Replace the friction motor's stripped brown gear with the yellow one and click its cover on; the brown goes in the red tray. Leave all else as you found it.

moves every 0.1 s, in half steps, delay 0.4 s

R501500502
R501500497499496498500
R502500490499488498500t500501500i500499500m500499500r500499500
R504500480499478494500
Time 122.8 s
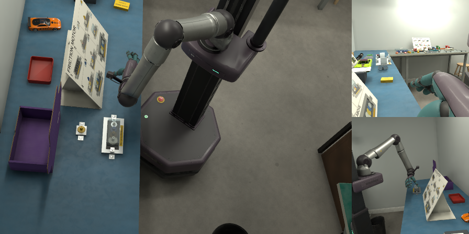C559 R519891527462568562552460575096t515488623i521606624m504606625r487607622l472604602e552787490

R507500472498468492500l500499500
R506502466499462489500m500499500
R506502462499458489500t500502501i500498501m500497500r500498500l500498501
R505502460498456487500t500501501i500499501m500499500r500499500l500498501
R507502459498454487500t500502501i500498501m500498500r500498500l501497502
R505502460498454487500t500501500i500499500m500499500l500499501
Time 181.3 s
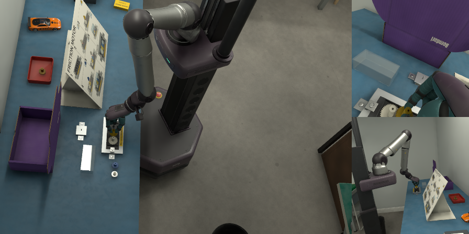C559 R518915458501595469400500497001t515535624i516556626m507545563r490542556l478542551e525783492

R501514502
R501514502
hold
hold
hold
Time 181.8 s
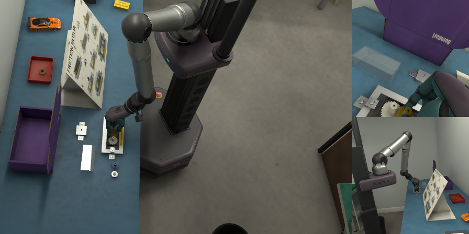C559 R518918458501595469400500497001t515535624i516556626m507545563r490542556l478542551e525786491

R501498502
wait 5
R500500504t501505499i501495499
Rt501500500i500499500
Rt500498500i500502500
Rt500496500i500504500
Rt500495500i499508500m500500502r500499502l500499501
Rt500495500i499507499m500497504r501497503l500499503
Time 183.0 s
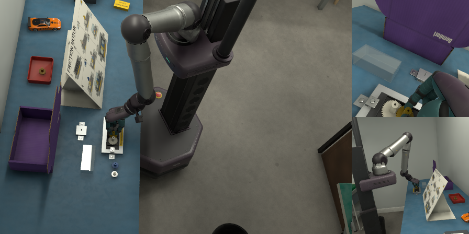C559 R518919458501595469400500497001t515534624i516556626m507545563r490542556l478542551e524787491

Rt500499500m500500505r500499506l500499503
Ri500501500m500498505r500499504l501498506
Rm499500507r500500503l501499504
Rr500500502l500500503
Rm499501504r500500502l500500502
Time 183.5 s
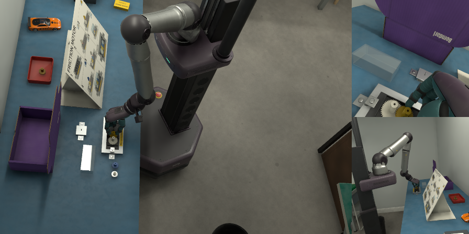C559 R518919458501595469400500497010t515528624i515564625m507543565r490540558l478541553e524787490

Rr500500502
R502484499m500500501r500500502
R504460494m500500501r500500502l501500501
R508450470499498503500r500500502
R516458431500494504500
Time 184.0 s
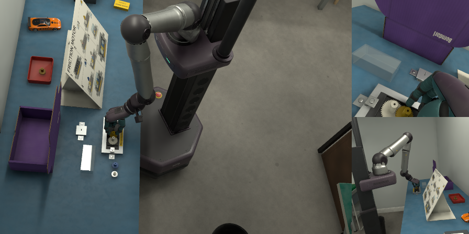C559 R518919458501595469400500497009t515530624i516564626m506543573r490540563l478539558e524787490

R523476396498492505500
R527490374498490505500
R526504379498490505500
R523520394498490505500
R517536423
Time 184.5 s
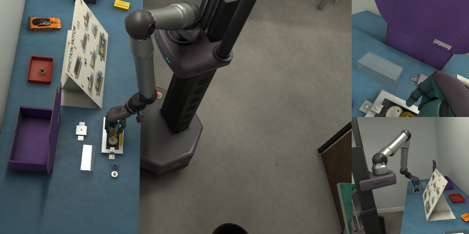C559 R519912448500595469400498495009t515530624i516564626m506543574r490540566l479539559e530781489

R510548455499496503500
R506544480
R504528494
hold
hold
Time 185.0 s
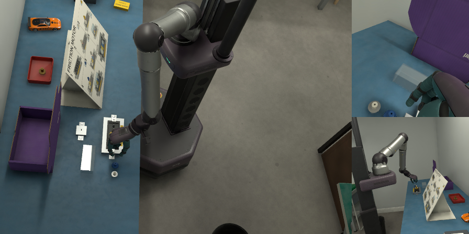C559 R523916429499595468401495489009t515530624i516564626m506543574r490540566l479539559e536789480

hold
hold
R496512497
R492522493
R492526493
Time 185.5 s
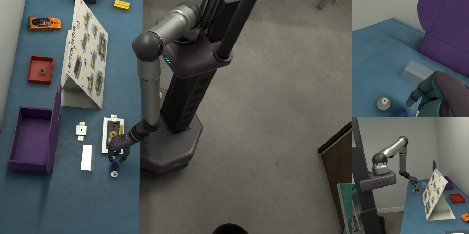C559 R524921427499595468401495489009t515530624i516564626m506543574r490540566l479539559e536793478

R496520497
R500510500
R501504502
hold
Rt500504500i500494500
hold
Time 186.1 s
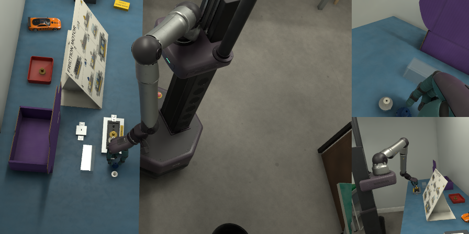C559 R523925425499595468401495489009t515530624i516564626m506543574r490540566l479539559e535797477

Ri500494500
Rt500504500i501494500
Ri501494500
Rt499500500i500498499
Rt500504499i501494498r500500499
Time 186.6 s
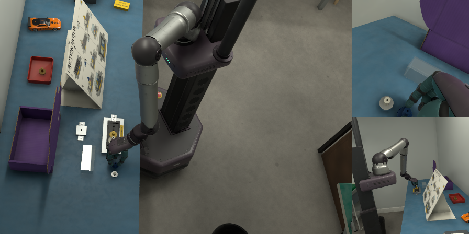C559 R523925425499595468401495489003t515533624i516559626m506543574r490540566l479539559e535797477

Rt501509497i502491496m500500497r500500497l500500498
Rt501511496i501490496
Rt501511497i501490497m500500497r500500497l501500497
Ri501490497m500500497r500500497
Rm500500497l501501498
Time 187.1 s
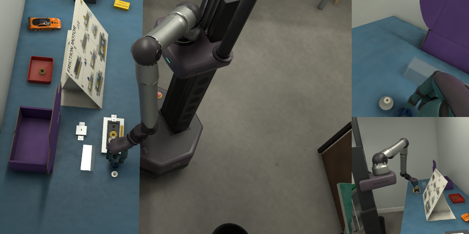C559 R523925425499595468401495489001t515533625i516556626m506544574r490540566l479539559e535797477

Rm500500497r500500497l500500498
hold
Rm500500497r500501497l500500498
R501486502
R501464502m500500497r500501498l500501498
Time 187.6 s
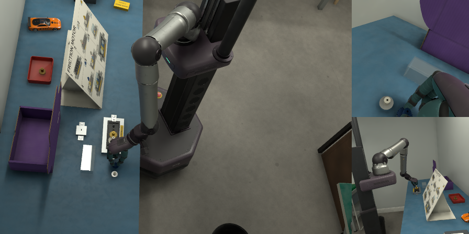C559 R523925425499595468401495489000t515534624i516556626m506544568r490540560l479540555e535797477

R501442502
R502426504m500500497r500501498l500501498
R500424513
R498428528500502500500
R494444556500504500500m500501499r499502499l500501499
R490466587499506498500
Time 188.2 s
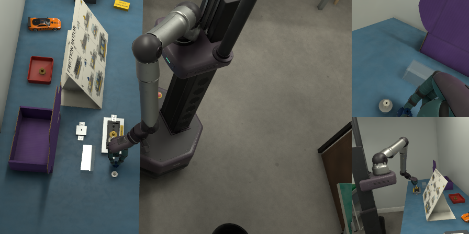C559 R523919425499595468401495489000t515534624i516556626m506544565r490541558l479540553e536790479

R485486613499508498500
R483496628499508498500
R482498630499508498500e463484542
R485498627499508498500e460488541
R487506608e462502531
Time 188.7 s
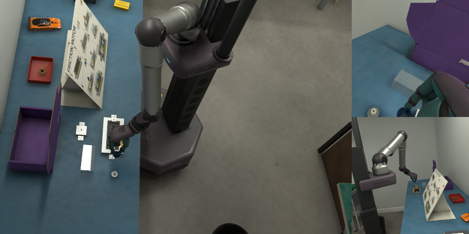C559 R521908435498595468401495491001t515534624i516556626m506545563r490543556l478542551e535779487

R492522577499506498500e467520514
R497530546
R500526522
R500516509
R500508504
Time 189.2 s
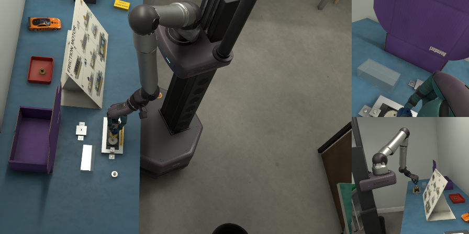C559 R518908460497594467400496496001t515534624i516556626m506545563r490543556l478542551e527778494

hold
hold
hold
Rt502511497
hold
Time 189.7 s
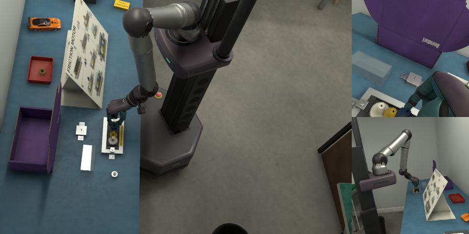C559 R517912463497594467400496498001t515534624i516556626m506545563r490543556l478542551e525781493

R500500504
R500504504
R500510504
R501512502
R501514502
R501512502
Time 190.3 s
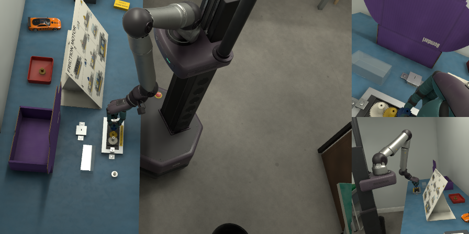C559 R517913463497594467400496498001t516535624i516556626m506545563r490543556l478542551e525782493

R502514504
R502514504
R501514502
R501512502
R501512502
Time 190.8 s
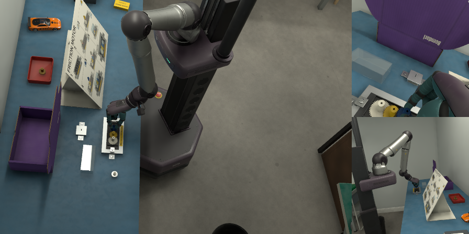C559 R517915463497594467400496498001t516535624i516556626m506545563r490543556l478542551e524785492

hold
R501498502
hold
hold
hold
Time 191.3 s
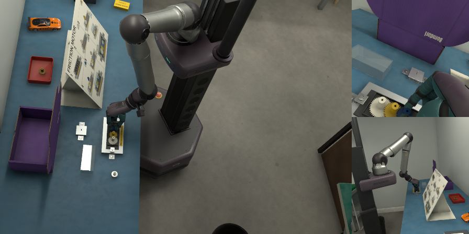C559 R517918463497594467400496498001t516535624i516556626m506545563r490543556l478542551e523788491

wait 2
Rt500510497
Rt500505499i501495499
Rt500499500i500501500
Rt501498500i500502500
Rt500496500i499504500
Rt500494499i499509499m500499503r500498502l500499502
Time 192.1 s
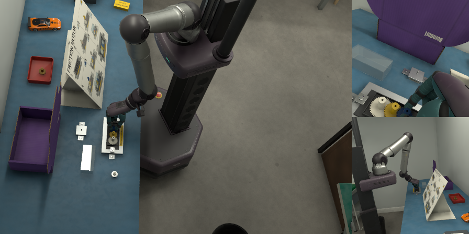C559 R517918463497594467400496498001t516534624i516556626m506545563r490543556l478542551e523787491

Rt499494500i499508499m500500504r500499504l500499503
Rt499499500i499505500m500499508r500497505l501498506
Ri500501500r500499506l501499504
Rm500501504
Rm500500502r500500504l500500502
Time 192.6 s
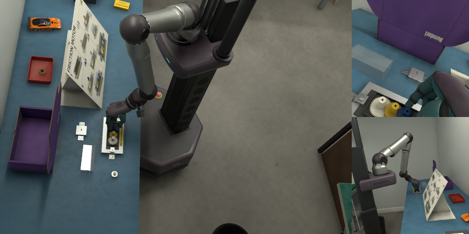C559 R517918463497594467400496498011t516528624i515563625m506544565r490542557l478541552e523787491

Rm500500502
Rm500500502r500500502l500500502
R500484500m500500502r500500502
R502464495m500500502
R505456469501498502500
R512466432501496502500l501499501
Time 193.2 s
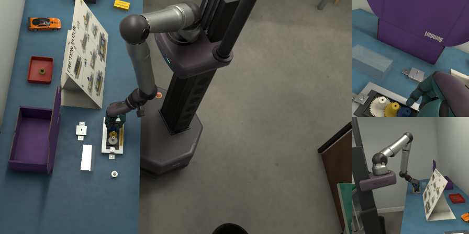C559 R517918463497594467400496498010t515529624i515565625m506544572r490540565l478540558e523787491

R514480400501494502500
R519492382500492500500
R518496376498492501500
R518496376498492501500
R518498376499492503500
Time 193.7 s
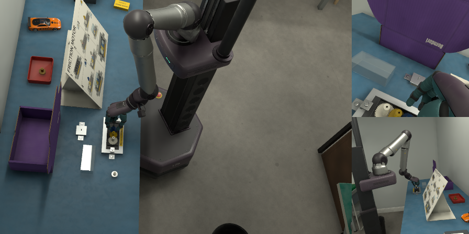C559 R518912457497595468400496496010t515529625i515565625m506544574r490540566l479539559e529781490

R518500379
R516514395501494502500
R513532421500496500500
R508546452
R504552476498498501500
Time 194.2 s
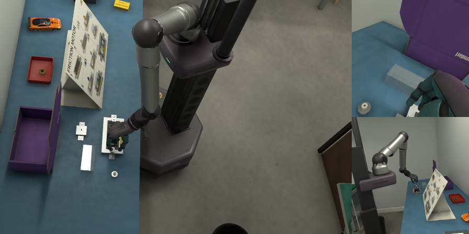C559 R522912428498595467401495491010t515529625i515565625m506544574r490540566l479539559e536785482

R501542493
R502526499
R501510502
hold
hold
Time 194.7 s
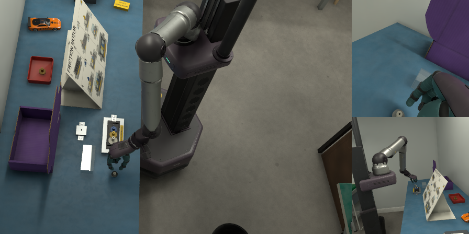C559 R524920417499595468401495489010t515529625i515565625m506544574r490540566l479539559e538795476

R501500502
R496508497
R495518494
R495520494
R496514497
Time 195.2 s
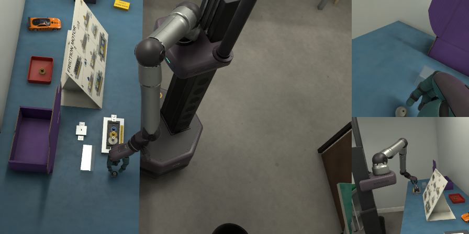C559 R524922417498594467401494488010t515529625i515565625m506544574r490540566l479539559e538797475

R500506500
R501502502
hold
Rt500505500i500496500
hold
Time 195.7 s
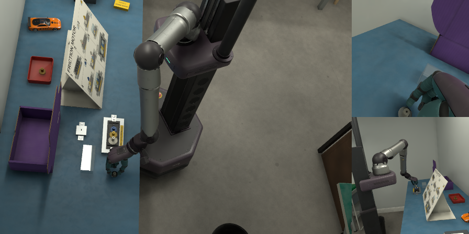C559 R523925415498595467401494488010t515529625i515565625m506544574r490540566l479539559e538800474

Rt500505500i500495500
Rt500505500i501495500
Rt500505500i501495500
Rt500505500i501495500
Rt500504499i500497499r500500499
Rt500508497i501493497m500500498r500500497l500500498
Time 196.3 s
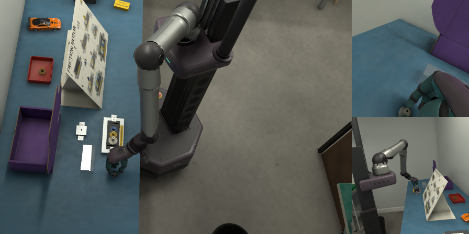C559 R523925415498595467401494488003t515534625i516560625m506544574r490540566l479539559e538800474

Rt500511496i501490496m500500497
Rt501510496r500500497l501500497
Rt501511497i502489497m500500497r500500497l501501497
Rm500500497r500500497
Rm500500497r500500497l500500498
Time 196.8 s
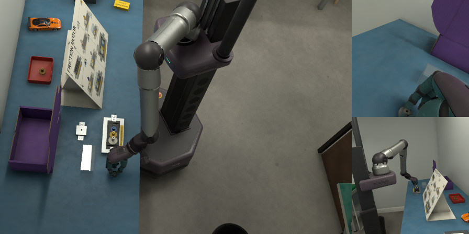C559 R523925415498595467401494488000t515536625i516558625m506544573r490540565l479539558e538800474

Rm500500497r500500497l500500498
hold
R501486502t501511496m500500497r500501497l500501498
R501464502
R501438502m500500497l500501498
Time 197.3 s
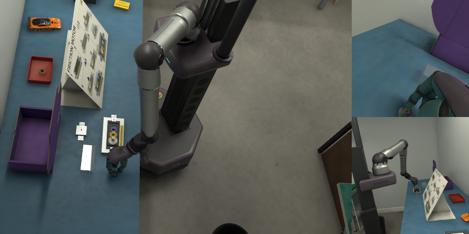C559 R523925415498595467401494489000t515536625i517558626m507544569r490540561l479540555e538800474

R502422504t501509497i501491497m500500497r500501499
R500420513t501506498i500494498m500501498r500502499l500501499
R498428534t501505499i500495498m500500501r500501501l500500501
R495446564500502500500m500500503l501500502
R491468597500504500500r500500502l501499502
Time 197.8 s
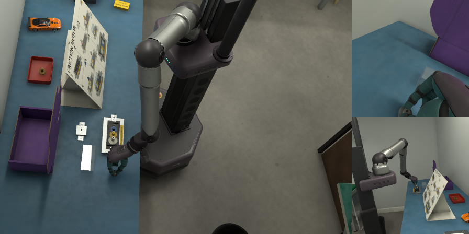C559 R523919415498594467401494488000t515537624i517558626m507544565r490541557l478541552e538793477

R490486622500506500500m500500502r500500502l501499502
R488494634500508500500
R488498638e466476541
R489498640500506500500t500506498m500500501
R489500640500506500500
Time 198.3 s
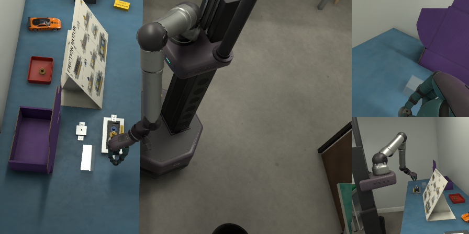C559 R522908426498594467401494490000t516536625i516558626m507544566r490542559l479541553e537781485

R489498636500508500500
R492506617
R494520585
R498528552
R499526525500502500500
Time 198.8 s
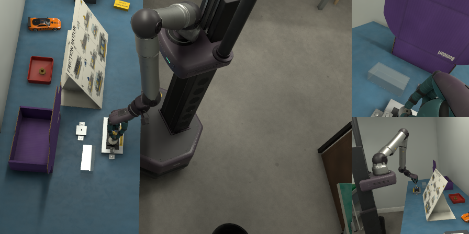C559 R519907454496594467400494494000t516536625i516558626m507544567r490542560l479540554e530777493

R502518513
hold
hold
hold
hold
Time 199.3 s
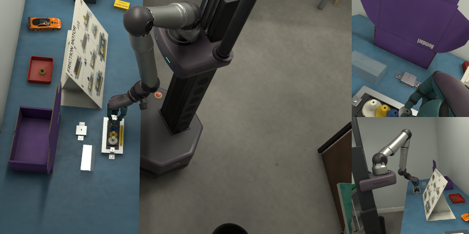C559 R518912468495594467400494497000t516536625i516558626m507544567r490542560l479540554e525782493

hold
R499500503
R499502503
R499508503
R501510502
R501512502
R501514502
R501514502
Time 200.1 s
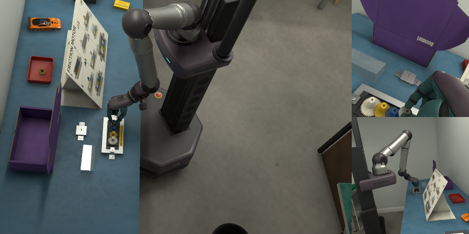C559 R518913468495594468400494497000t516536625i516558626m507544567r490542560l479540554e524783493

R501514502
R501512502
R500510504
hold
R501498502i501494498
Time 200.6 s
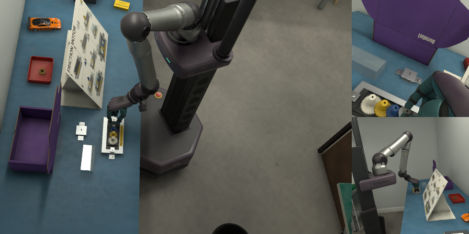C559 R518916468495594468400494497000t516536625i516558626m507544567r490542560l479540554e523786491

R501498502
Rt500507498
Rm500500499
hold
hold
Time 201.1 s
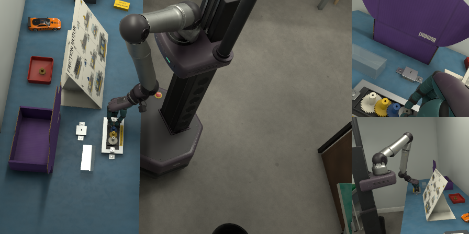C559 R518917468495594468400494497000t516536625i516558625m507544567r490542560l479540554e523787491

Rt500505499i501496499
Rt500501500i500499500
Rt500499500i500501500
Rt500496500i499503500
Rt500494500i499505500m500500501
Rt500494500i499506500m500499503r500500502l500500502
Rt500496500i500503500m500499505l500500503
